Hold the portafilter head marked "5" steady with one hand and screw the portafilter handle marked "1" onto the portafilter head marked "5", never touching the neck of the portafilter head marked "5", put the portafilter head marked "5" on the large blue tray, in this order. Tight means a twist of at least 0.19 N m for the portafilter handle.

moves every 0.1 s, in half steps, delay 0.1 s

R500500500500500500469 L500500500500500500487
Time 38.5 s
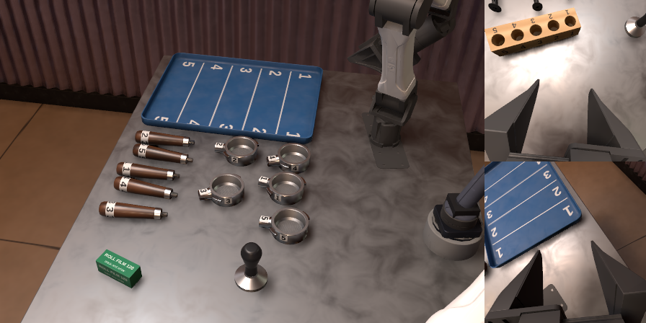C542 R566677545438573529545502589075 L512679335451579536561502579075

R496500500502494498500 L496498502500502500500
R490502503503482494500 L491492509500504502500
R481504506507468485500 L483486516502508504500
R473506509510454481500 L478480522503512506500
R467508509514444477500 L475474527503514508500
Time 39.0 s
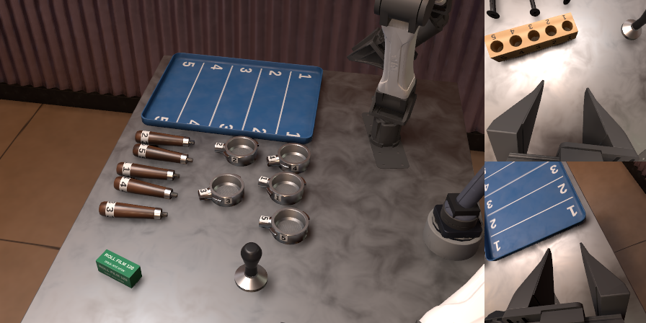C542 R563678545439576522530497595044 L510677338452578539564502576062

R463510510514440477500 L473472531503514508500
R457510510516438476500 L473472533505516508500
R455510513518438478500 L475472535505516508500
R451508513520438480500 L477472534505516508500
R447510511520436480500 L478472536505516506500
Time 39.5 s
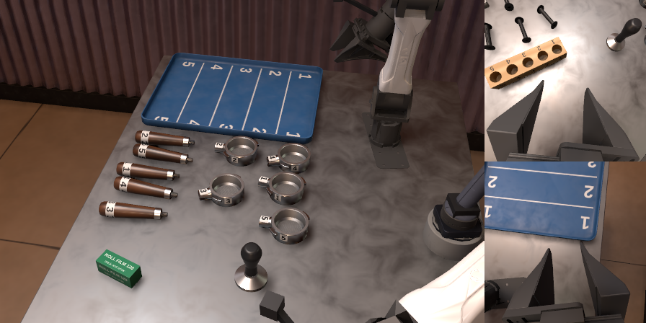C542 R553680548448586503478483596044 L504671345452574547574505568062

R441510510520436482500 L478472536505514506500
R439510508522438484500 L480472538505514506500
R432508505522438484500 L482474540505516506500
R428508499525438485500 L484474540505516506500
R421508496525438487500 L486474540505516506500
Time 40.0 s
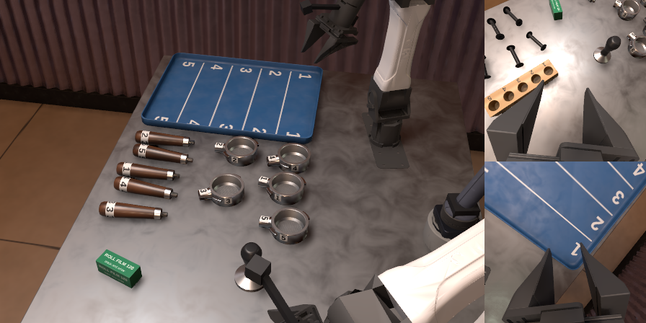C542 R538682550463593496430475567044 L499664355455570555581506558062

R417508492525438487500 L486474542507516505500
R410508487525438489500 L486474542507514505500
R407508479525438491500 L488474541505514506500
R402508468527438493500 L490474541505516506500
R399508460528438495500 L490474541507516505500
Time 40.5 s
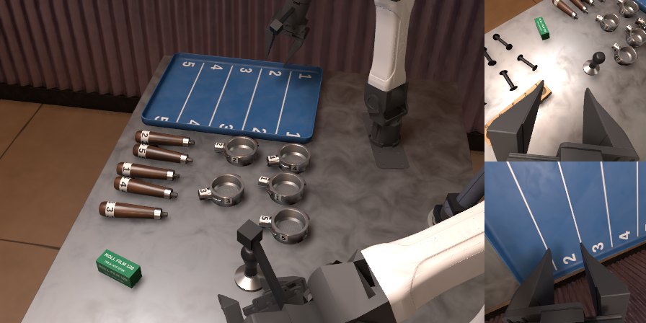C542 R516684547472596500405472516044 L496658365460566564588508547062

R396506450528438497500 L492476543507514505500
R393506440528438497500 L494474545507514505500
R396504428528438499500 L496474545506516503500
R399504416526440501500 L496474545506516503500
R406504409526442501500 L498476544504516504500
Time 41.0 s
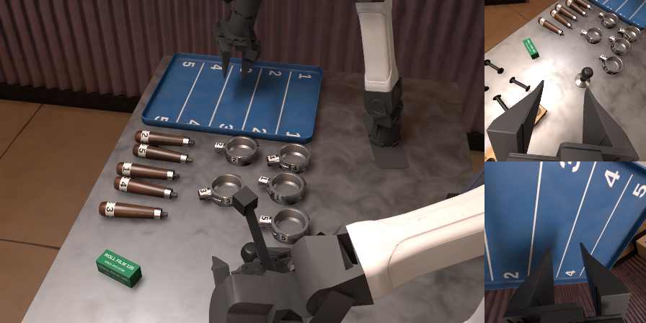C542 R490686532471595508412477460044 L494652375466561572593509536062

R410504403526444503500 L500476544504514504500
R419502394525446506500 L500476544506514503500
R428500387523450506500 L502478544506516503500
R436500382521452508500 L502478544506516503500
R441500375521452508500 L505476546506516503500
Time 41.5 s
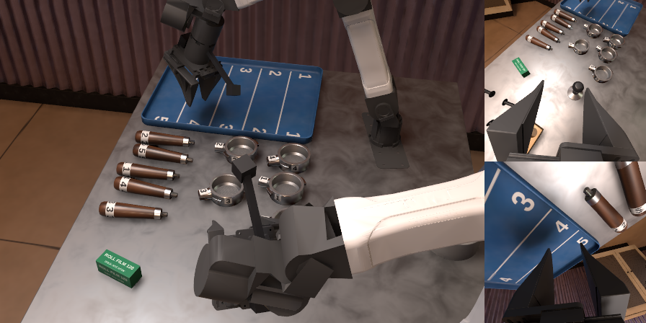C542 R470686507462592513440486421044 L495647386474557578596511524062

R451500374519454508500 L507476546506514503500
R459500371519454510500 L507476546506514503500
R468506381517460510500 L508476543506514503500
R473512394515466509500 L508476541506516503500
R480518422511476505500 L508480535506514501500
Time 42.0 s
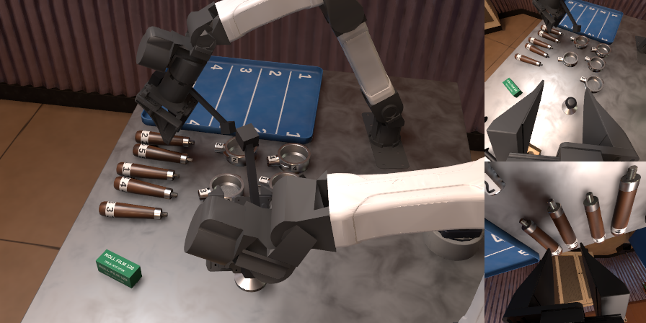C542 R459687477450586511474497404044 L497641397482552583598513513062

R487522451506484503500 L507484529504510502500
R493520475 L506490519502506500500
hold
hold
hold
R494514497502494500500
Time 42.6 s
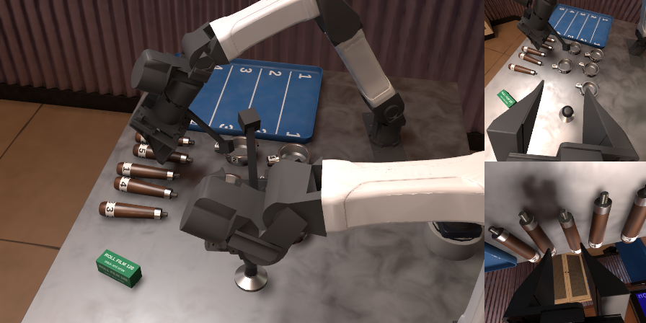C542 R457690468447584509483499401044 L498639401487550585599513507062

R489524493502490502500
R485536493502488502500
R487542493502490502500
R487546493500492502500
R492544497500496500500
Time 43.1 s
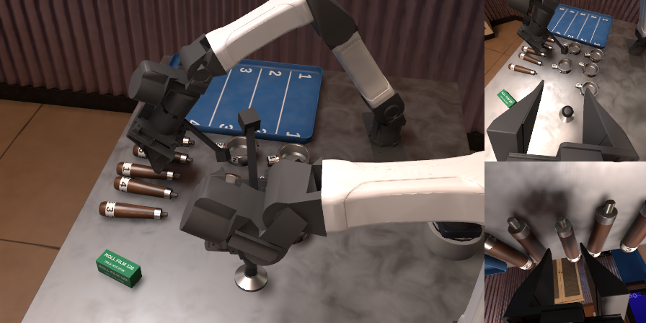C542 R454696467445583506490501401044 L498639401487550585599513507062

R495538494
R498528498
R500518498
hold
hold
R502510498500498498460
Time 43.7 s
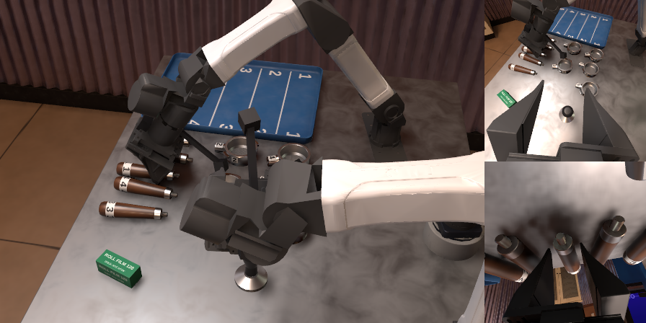C542 R453702466445583505491500400044 L498639401487550585599513507062

R502510500500498498460
R502510498500498500465
hold
R502502500
R502486498
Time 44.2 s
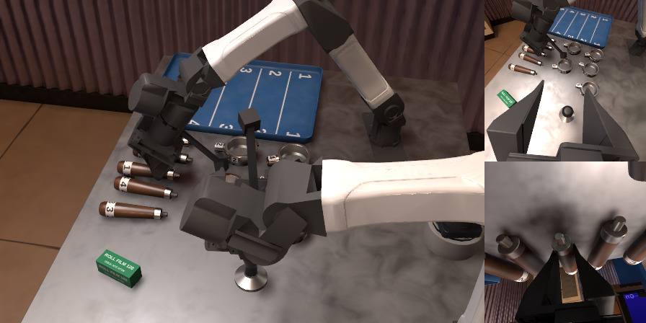C542 R453702466444583505492501400024 L498639401487550585599513507062

R506462497500498498500
R507434493500494500500
R510414483498482502500
R515412468498468504500
R522420458499456506500
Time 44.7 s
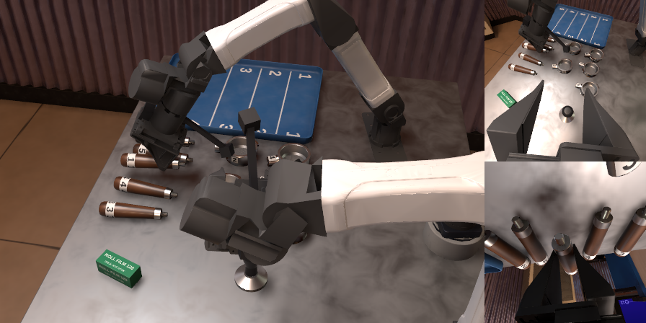C542 R456692465448585501500501400024 L498639401487550585599513507062

R531430451498446504500
R535436450498440504500
R539440450501438506500
R539438450499438510500
R541436450497438510500
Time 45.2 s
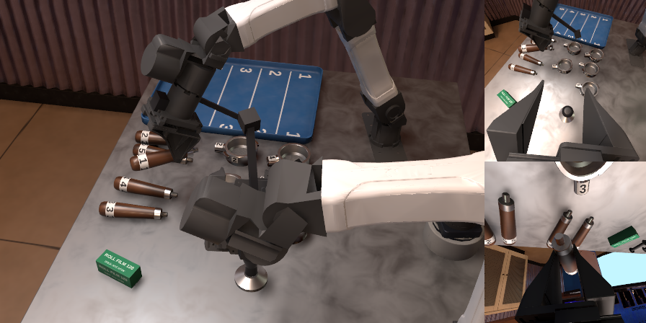C542 R465678453451584477546502411024 L498639401487550585599513507062

R544438453497438512500
R544440453497440514500
R546438453496440517500
R548438453494440519500
R550436455492440521500
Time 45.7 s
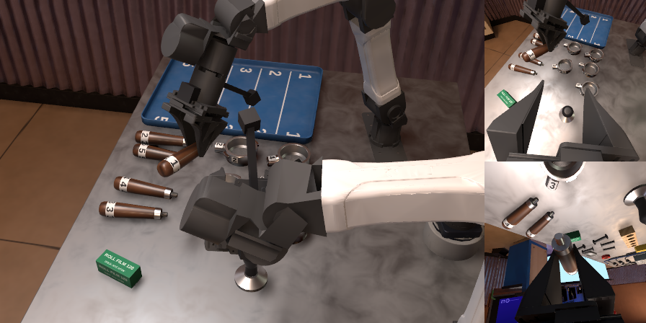C542 R476666442463580452584507446024 L498639401487550585599513507062

R550436457490440521500
R552436459490442521500
R554438460490444523500
R549442463488452523500
R539448470490462519500
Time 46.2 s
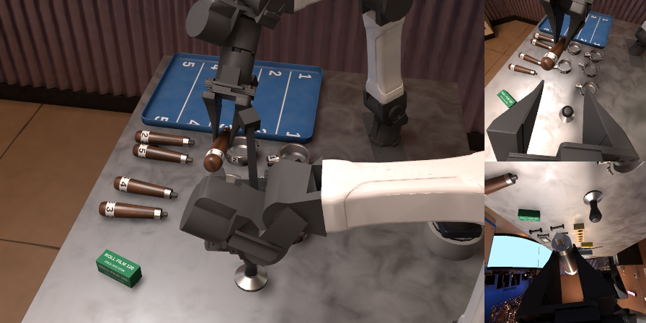C542 R489653432479571433598519490024 L498639401487550585599513507062

R526464481491474513500
R513480491
R505486493496494504500
hold
hold
L495500513502504500500
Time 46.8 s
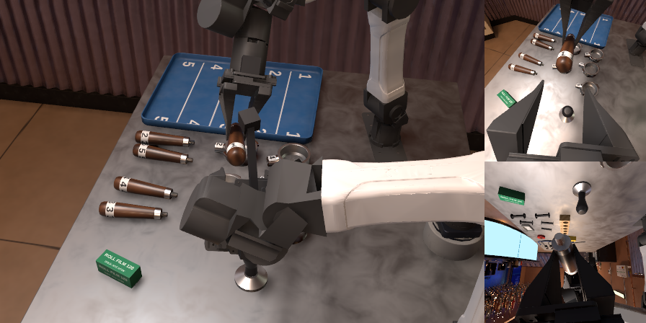C542 R494649429485568428597525503024 L498639401487550585599513507062

L492502525504508500500
L486506540504512504500
L485508548505514508490
L487508552504514516500
L493508547502512524500
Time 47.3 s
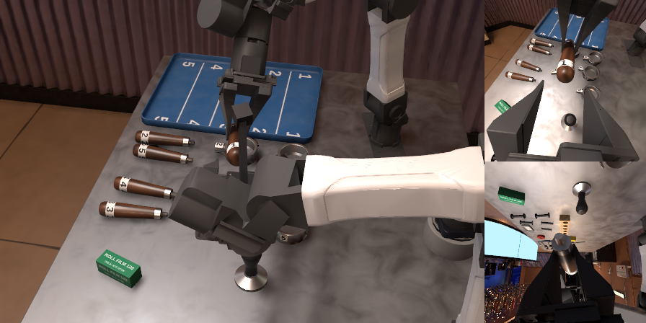C542 R494649430485568428597525503024 L496640408492548587599516501060

L496508545501510530500
L498512540499508530500
L499512532498506524500
L500508524500506518500
L501506514499504510500
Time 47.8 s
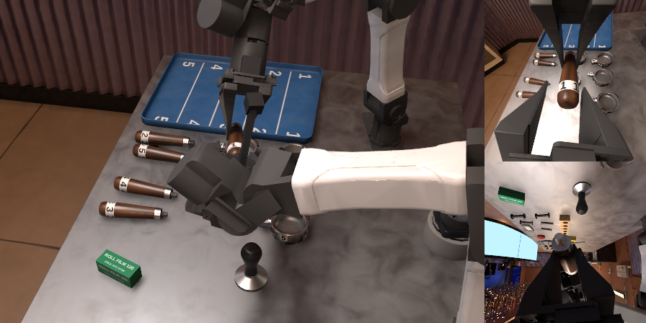C542 R494649429485568428597525503024 L494642418488545588593537493052

hold
hold
hold
L502508502
L504510502498500502460
L504508500498500502460
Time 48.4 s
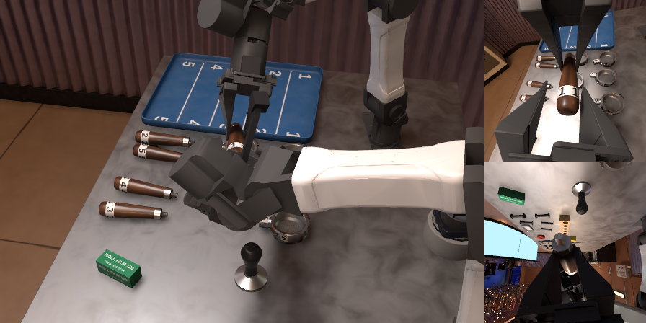C542 R494649429485568428597525503024 L495642420488545589591541492052

L502504500498500500460
L500498502500500502470
L500498500500500502500
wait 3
L500498502
hold
hold
R502488496496498504528
L500496502
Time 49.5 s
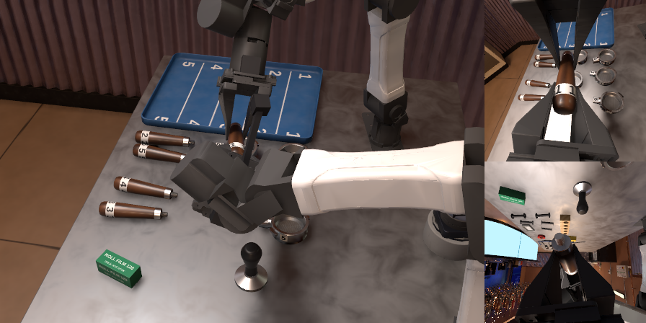C542 R493648429485568428597525503024 L495644420488545588591541491029

R504484498498498502500 L500494502
R508482501 L502490502502502504500
R513466511500500500500 L500486502
R520458520502502496480 L502486504
R535462529505510489500 L503484506504502504500
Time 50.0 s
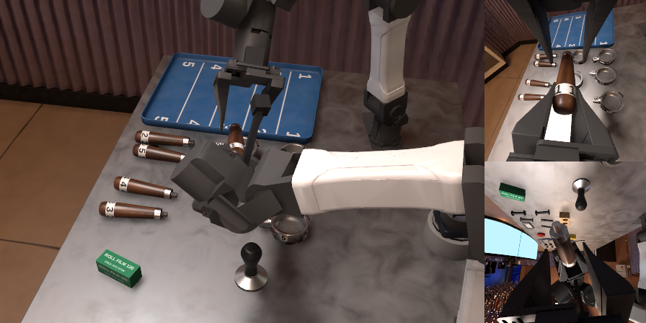C542 R495644431484568428597526503051 L495644420488546588591541491029

R546478538508522481500
R560510540513536473500
R568534539517546468500
R578552534519554466500
R573554531519558468500
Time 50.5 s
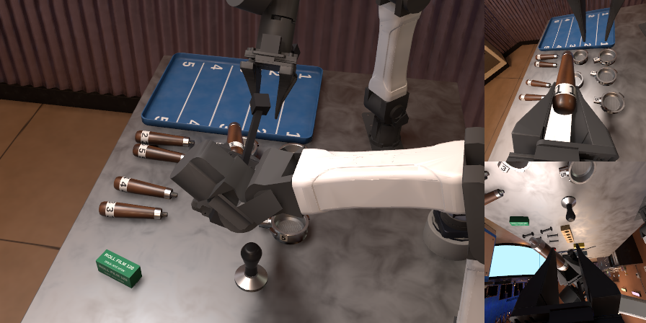C542 R508645439482578440597506479032 L495643420487545588591542491029

R569556527517560472500
R563554524516562476500
R556554516516564480500
R545552508515564486500
R534554501513564491500
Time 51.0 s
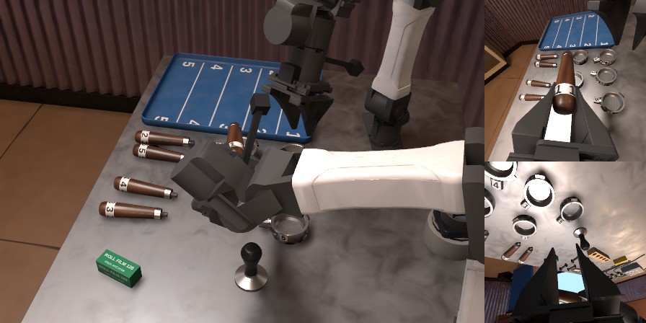C542 R524658445475590464573493432032 L495643420487545588591542491029

R526556495512566495500
R513556491510568501500
R502556484507568507500
R490558479505566512500
R483558476504564516500
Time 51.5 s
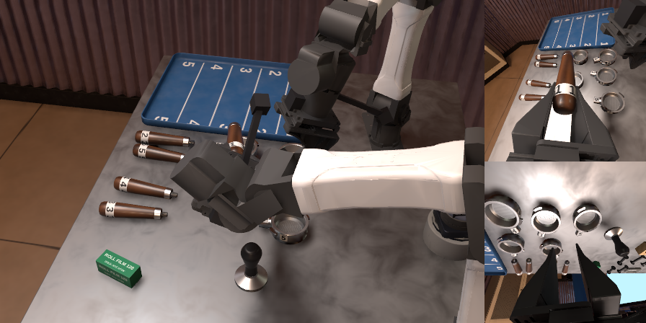C542 R528672443462592490523499403032 L495643420487545588591542491029

R477558476502554516500
R480558480500542516500
R485550489499526510500
R491540495501514506500
R494524497500506502500
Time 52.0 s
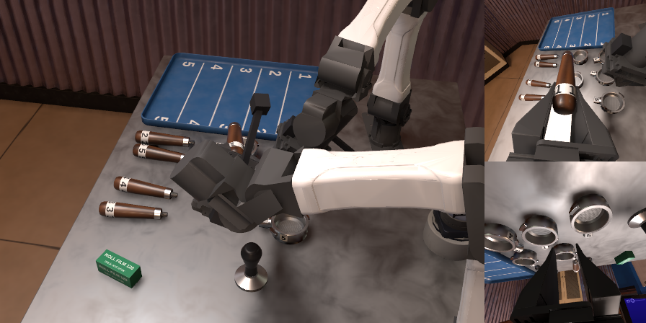C542 R524685438451587507486500401032 L495643420487545588591542491029

hold
R500506500
hold
R502506500
R497512494500496500500
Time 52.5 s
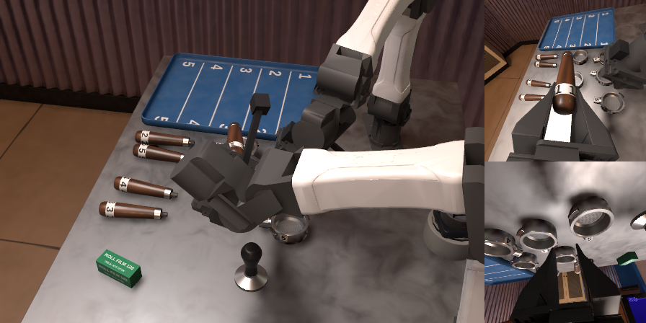C542 R523687438451587507485500401032 L495643420487545588591542491029

R493524491500494500500
R493538487500492500500
R491548489500492500500
R491552491500492500500
R492548497
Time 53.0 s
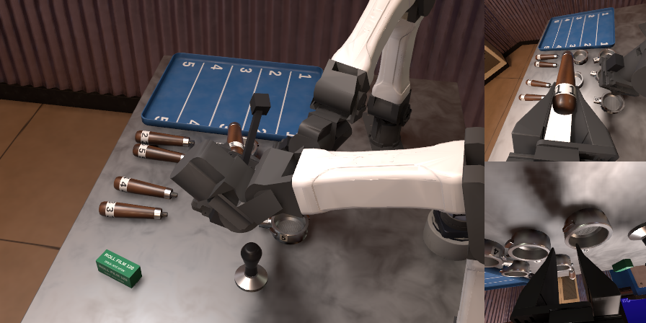C542 R521694435450586504490499400032 L495643420487545588591542491029

R494540501
R498530500
R500518500
hold
hold
R500508502502500500468
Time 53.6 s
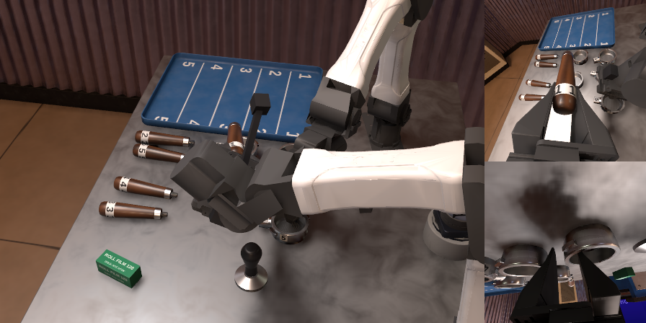C542 R520701435450586504491499400032 L495643420487545588591542491029

hold
hold
R503508506502500498500
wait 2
R502500502
R500482500500500500500
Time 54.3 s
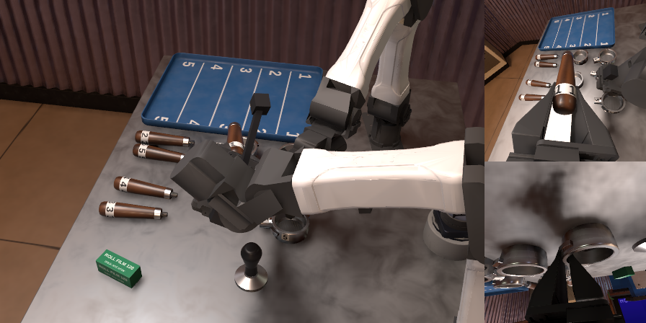C542 R520701435449586503491499400008 L495643420487545588591542491029

R496458496496500502500 L504488502
R487430487491498507500 L506488503503502506500
R484412482487490509500 L513488505501502510500
R485414487485480508500 L516488502499498514500
R492430503486468505500 L522488502498496518500
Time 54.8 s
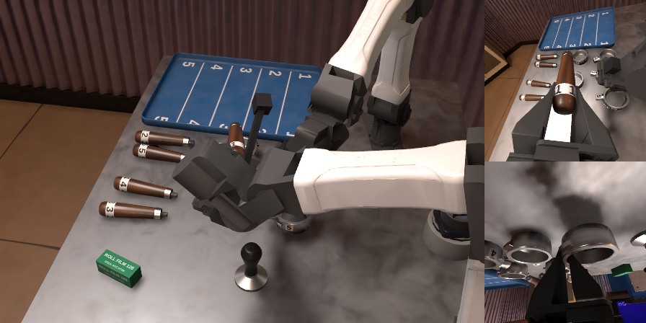C542 R521693436450587503495500400008 L495643420487546588590543491029

R498446516490456503500 L528488501496494521500
R500456524492446503500 L530488501494494525500
R498460524493444507500 L530488501494494525500
R492458521491444511500 L528488499496492524500
R485456516489446515500 L528488497498490524500
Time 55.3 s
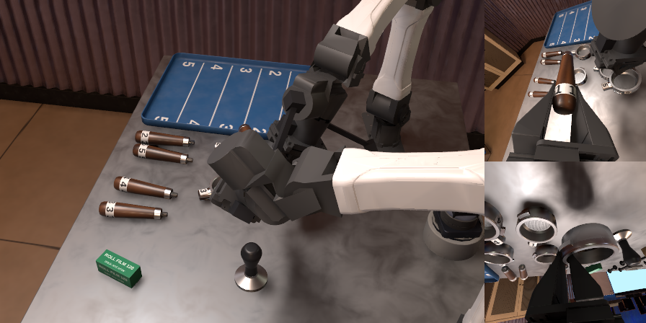C542 R522684442455588482532497405008 L502643420475548584583556493029

R479452510488446519500 L526488495499490526500
R473450509486446525500 L525488493499490526500
R468450505487448527500 L525488491499490526500
R464450502487450531500 L525488491501490526500
R460448498487450535500 L523486490501490526500
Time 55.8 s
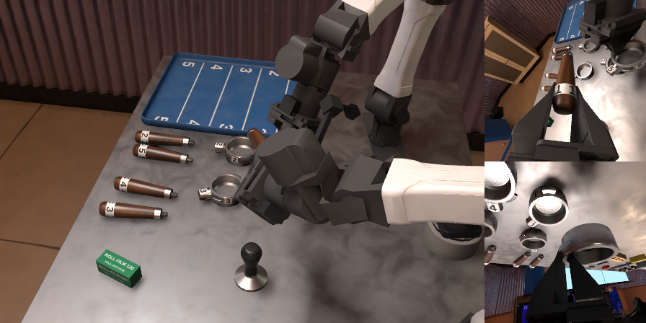C542 R520677449460582459572500430008 L508643418459545579571570498029

R457444494488450539500 L523486488503488526500
R453442493488452541500 L523484486503488526500
R451440489488454543500 L523484486505488526500
R449436489488458545500 L518484484504488524500
R446430485489458549500 L518486482506488523500
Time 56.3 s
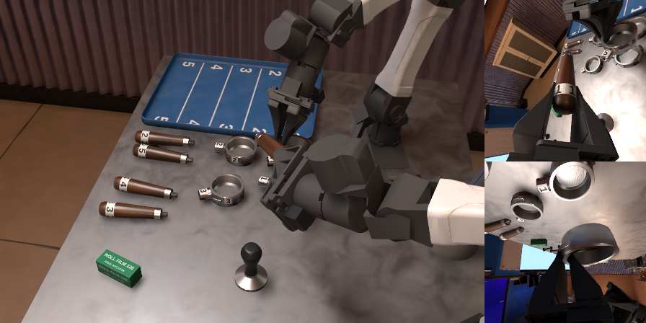C542 R512670450462571440591519464008 L514643415443537574558582503029

R444426484489458551500 L517486484506488521500
R442422482489460555500 L515486486506490519500
R444422480491462555500 L509484493506494516500
R446422481492464557500 L504484496
R448420481492464559500
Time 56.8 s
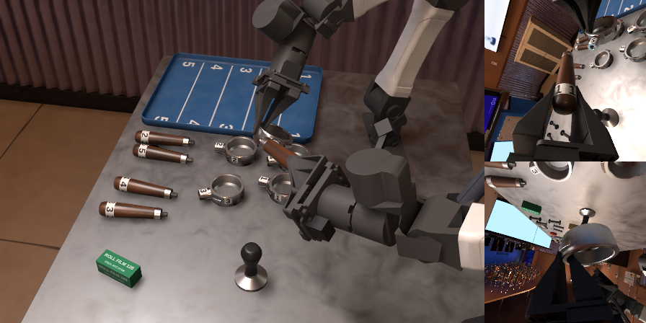C542 R502660449463556426586550494008 L517643411433528568546588509029

R450418483492466561500
R454414481494468561500
R456412480494470561500
R462416482494474557500
R471426487493478549500
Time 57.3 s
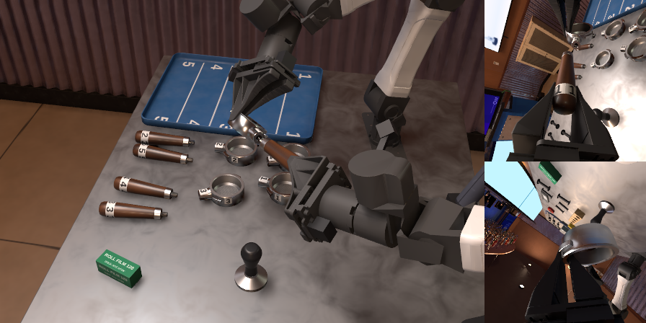C542 R492649446465541416560579514008 L517643411432528568546589509029

R481436490494484537500
R487446491495490527500
hold
hold
L499484506
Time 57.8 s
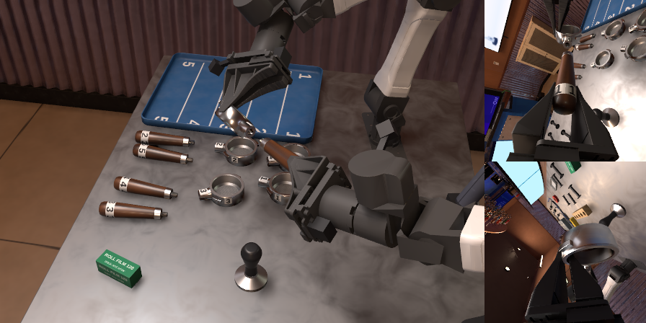C542 R489645445466536413545587519008 L517643411432528568546589509029

L495484511507502505500
L490486517507504505500
L486488522507504505500
L484488524507504505500
L484482524507506505500
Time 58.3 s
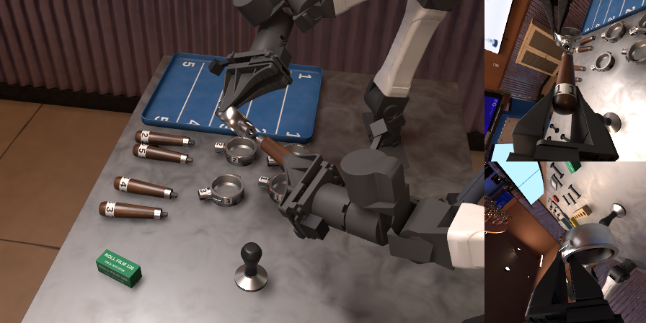C542 R489645446466536413545587518008 L516644414433527570546588510029

L486478520
L490476517507504507500
L493478511
hold
hold
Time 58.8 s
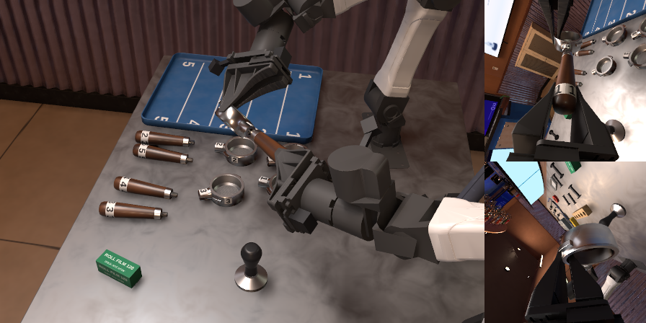C542 R489645446466536413545587518008 L513645417435526572545589509029

hold
R497456486494494517500
R500458482494492517500
R502458480494492517500
R504458478494490517500
R502458480
hold
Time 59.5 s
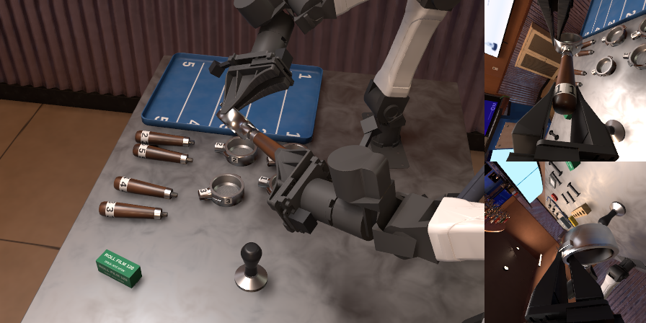C542 R490645444468536412545587519008 L513645417435526572545589509029

hold
L499478506
L497480508505502508500
L497488506494504521500
L494496505480506538500
R502456482 L496496504468510558500
R502454482 L496496502459514572500
R502452480492490519500 L498494502456514579500
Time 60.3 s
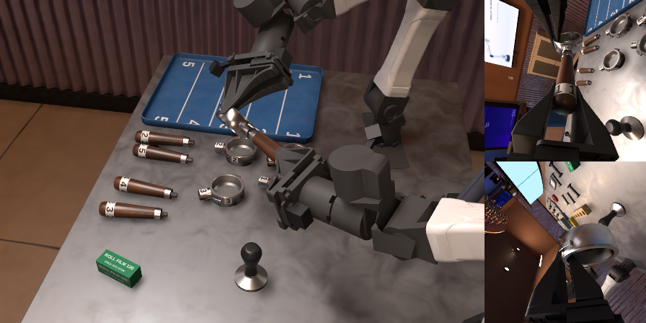C542 R490645444467536413545587519008 L513645417433520571525597496029

R502450480 L498494502454514581500
L498496500454514581500
R504452479492488521500 L500498500454514581500
R504450479 L502498500452516581500
L500498498452514581500
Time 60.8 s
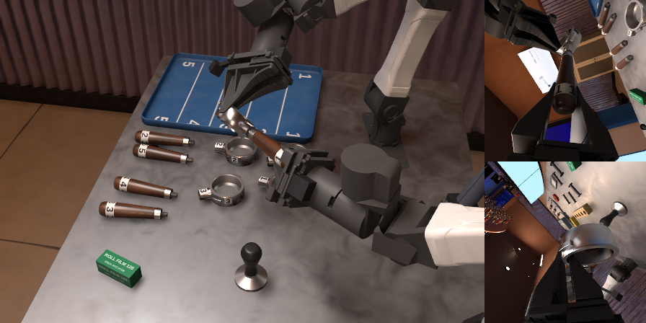C542 R489644444467535412545588518008 L513643417434502575458582461029

L502500500452514581500
L500500498454512581500
L500500498454512579500
L500498498454512581500
L500498498454512581500
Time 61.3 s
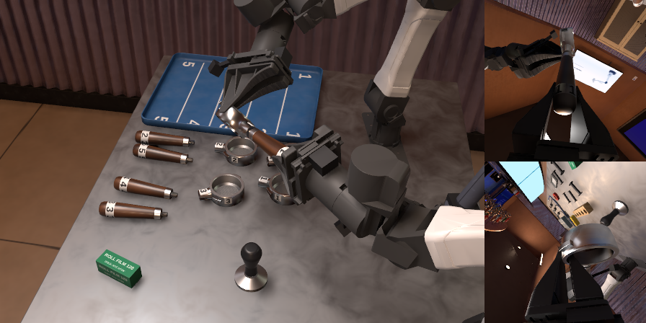C542 R490644443468534412544588518008 L514643417447493585416517449029

L500498496454512581500
L500498496454512581500
L502498498454512583500
L500498498454512581500
L500496496454512581500
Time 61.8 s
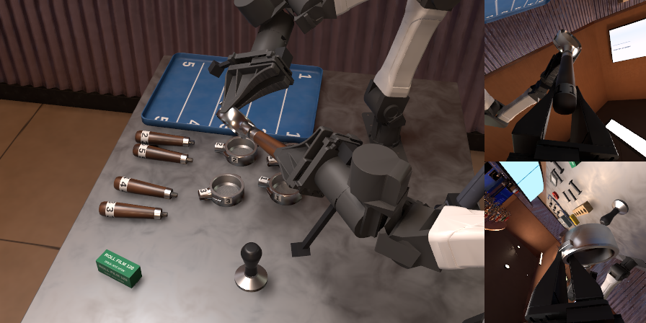C542 R490644443469534411544588518008 L515643417463497593425442468029

L500496496454512581500
R499454488 L502498498456512581500
L500498496456512581500
L500498496456512579500
L500496498461512570500
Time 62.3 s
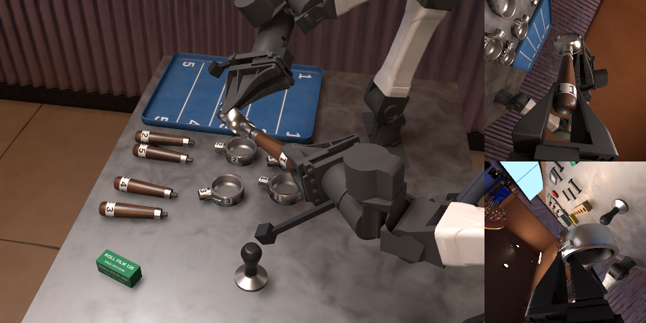C542 R490644442469534411543588519008 L515643417472512595480402506029

L500496498471508553500
L502496500483506532500
hold
hold
hold
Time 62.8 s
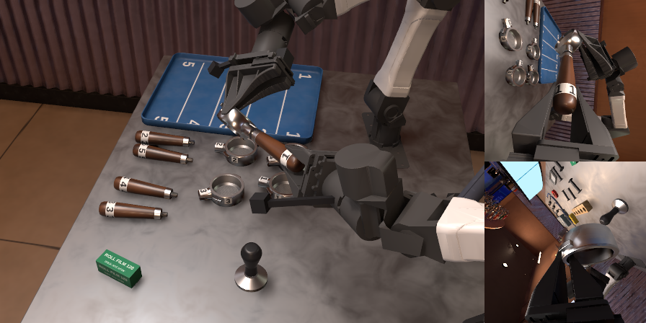C542 R490644442469534411543588519008 L515644417472522593519406528029

L505494491
L509492485
hold
hold
L499492492
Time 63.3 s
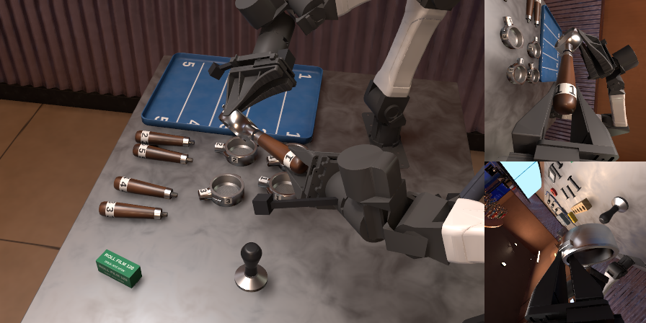C542 R491644441470534411543588520008 L516644415473523593518406528029

hold
L499492494502498504527
hold
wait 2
L498498496502498498500
L492498501512498479500
